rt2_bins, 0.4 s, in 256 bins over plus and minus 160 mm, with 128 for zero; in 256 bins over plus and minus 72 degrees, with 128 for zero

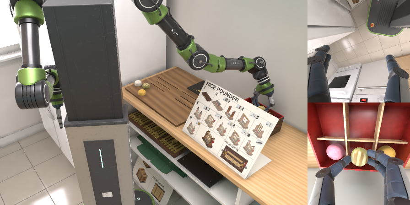R 128 -822 105, -4 -3 -100, 79 61 -5, 35, tips 0 -25 145, 12 27 147, -12 26 147. L 145 223 124, 25 1 -97, -97 -5 -25, 126, tips 0 75 145, 12 -74 147, -12 -74 147. Base. Camera -1080 -183 987, 83 -5 -56, -7 -100 -2

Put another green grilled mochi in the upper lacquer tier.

0 128 128 124 128 128 128 178 128 123 129 128 133 129 128 133 129 128 128 128 128 128 128 0 128 128 128 128 128 128 128 128 128 128 128 128
